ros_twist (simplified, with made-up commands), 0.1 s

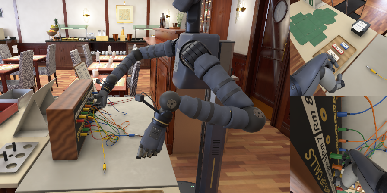R 615 -22 185, 59 80 -12, -5 -11 -99, 13, tips 18 28 106, 17 68 108, 6 43 72, -10 40 66, -22 39 60. L 301 445 189, 26 -50 -82, -31 -85 42, 11, tips 18 -29 107, 18 -66 107, 6 -43 74, -10 -41 66, -21 -39 60. Camera 294 1161 635, -1 -95 -31, -100 0 1

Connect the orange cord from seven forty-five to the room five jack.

right_twist: {linear: {x: -0.019, y: -0.004, z: 0.003}, angular: {x: 0.00, y: 0.00, z: 0.00}}
right_gripper: {position: 0.013}
right_thumb: {thumb_x: 0.000, thumb_y: 0.000, thumb_z: 0.000}
right_index: {index_x: 0.000, index_y: 0.000, index_z: 0.000}
right_middle: {middle_x: 0.000, middle_y: 0.000, middle_z: 0.000}
right_ring: {ring_x: 0.000, ring_y: 0.000, ring_z: 0.000}
right_little: {little_x: 0.000, little_y: 0.000, little_z: 0.000}
left_twist: {linear: {x: 0.000, y: 0.000, z: 0.000}, angular: {x: 0.00, y: 0.00, z: 0.00}}
left_gripper: {position: 0.011}
left_thumb: {thumb_x: 0.000, thumb_y: 0.000, thumb_z: 0.000}
left_index: {index_x: 0.000, index_y: 0.000, index_z: 0.000}
left_middle: {middle_x: 0.000, middle_y: 0.000, middle_z: 0.000}
left_ring: {ring_x: 0.000, ring_y: 0.000, ring_z: 0.000}
left_little: {little_x: 0.000, little_y: 0.000, little_z: 0.000}
